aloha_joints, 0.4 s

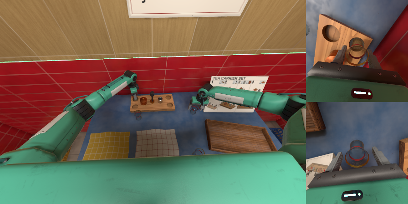R joints 69 55 -99 92 -104 65 -131, 569 -360 67, 0 1 -100, 13 99 1, 84. L joints 58 15 -65 58 56 -85 -38, 718 130 78, 1 0 -100, 96 27 1, 57. Torso joints 829. Base. Camera 131 -5 752, 60 -3 -80, -4 -100 0
[1.012, 0.268, -1.132, 1.006, 0.973, -1.481, -0.655, 0.52, 1.209, 0.954, -1.725, 1.601, -1.811, 1.128, -2.292, 0.76, 0.829, 0.000, 0.000, 0.000]

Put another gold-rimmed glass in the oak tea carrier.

[1.013, 0.266, -1.133, 1.003, 0.974, -1.482, -0.656, 0.76, 1.211, 0.953, -1.726, 1.601, -1.813, 1.134, -2.290, 0.15, 0.829, 0.000, 0.000, 0.000]
